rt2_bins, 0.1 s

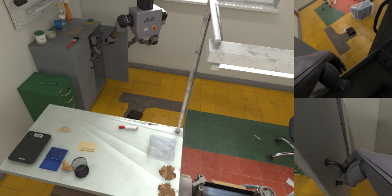R 413 27 568, -45 57 -69, 78 62 1, 0, tips 15 41 122, 21 53 126, 5 60 125, -11 51 122, -29 51 110. L 477 429 521, 18 37 -91, 68 63 39, 25, tips 15 -27 124, 22 -67 125, 5 -66 125, -13 -67 122, -32 -67 109. Base. Camera -1713 1022 1890, 62 -40 -68, -50 -86 5

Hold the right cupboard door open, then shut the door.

0 128 128 128 128 128 128 255 128 126 130 128 129 128 128 129 128 128 128 128 128 128 128 128 128 136 128 128 128 189 128 128 128 128 128 128 128 128 128 128 128 128 128 128 128 128 128 128
